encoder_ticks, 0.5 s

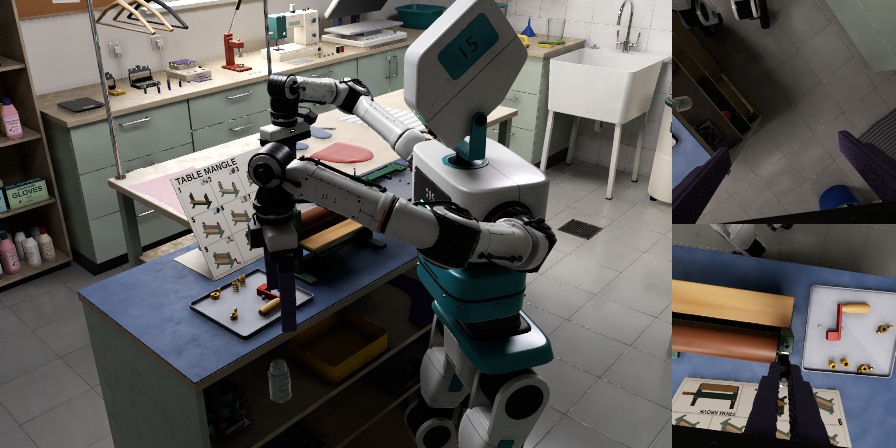R joints 133 59 -106 101 -65 106 -77, 405 -318 267, 0 0 -100, 87 49 0, 11. L joints 118 33 -96 64 108 -108 33, 537 257 289, 0 0 -100, 0 100 0, 128. Torso joints 396. Base. Camera 693 1234 922, -23 -87 -44, -96 27 -2
3558,2724,837,3203,1311,3254,1173,11,3395,2425,951,2779,3275,814,2421,128,396,0,0,2048

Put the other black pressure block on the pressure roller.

3517,2751,826,3244,1274,3209,1178,0,3395,2426,951,2779,3275,814,2421,128,396,0,0,2048
